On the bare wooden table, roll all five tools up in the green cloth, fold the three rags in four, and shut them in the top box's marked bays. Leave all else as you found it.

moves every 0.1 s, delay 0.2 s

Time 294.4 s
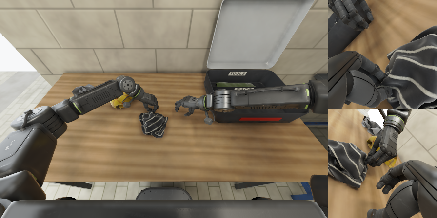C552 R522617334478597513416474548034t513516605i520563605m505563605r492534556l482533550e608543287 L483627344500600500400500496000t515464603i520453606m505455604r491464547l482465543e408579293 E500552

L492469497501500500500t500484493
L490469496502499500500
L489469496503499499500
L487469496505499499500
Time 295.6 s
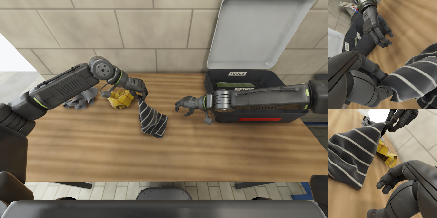C552 R522617334478597513416474548034t513516605i520563605m505563605r492534556l482533550e608544287 L473600342504598517400505493000t515464603i520453606m505456604r491464547l482465543e394568286 E500552

L495493498
L498497499
hold
hold
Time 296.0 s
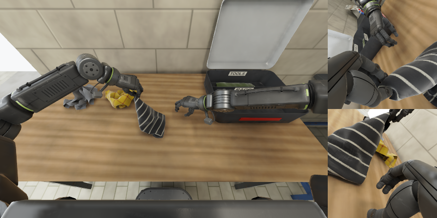C552 R522617334478597513416474548034t513516605i520563605m505563605r492534556l482533550e608544287 L469595342506596526401508493000t515464603i520453606m505456604r491464547l482465543e390566281 E500552

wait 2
R494500499499497499500
R489500500499493498500
R481501502498488496500t500505499i500497499m500498499r500500499 L500500499
R476502503498485495500t500502500i500498500m500498500r500499500e441452532 L499501499
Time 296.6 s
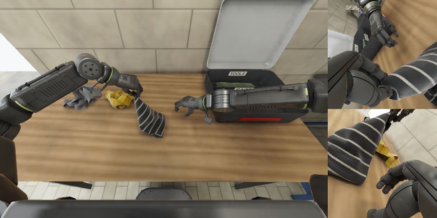C552 R521617334478597512415475547034t513516605i520563605m505563605r492534556l482533550e607543288 L469595342506596526401508493000t515464603i520453606m505456604r491464547l482465543e390566281 E500552

R474504504498483494500t500504500e438461530 L499502499e500498501
R474505503499482493500t500499500e446476524 L499502499
R475507501499482494500t500499500e451489521 L500502499
R476509501499483494500e457497518 L501502499
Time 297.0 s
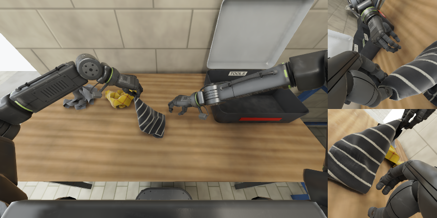C552 R514618335481598507408480533029t513519604i520561605m505561605r492533556l482533550e592530297 L469595341506596526401508493000t515464603i520453606m505456604r491464547l482465543e390566281 E500552

R476512501499484495500e460504517 L502504499
R476514501499484495500e462507515 L502506499
R479517501499486496500 L502507499
R484520500500489497500 L502508499
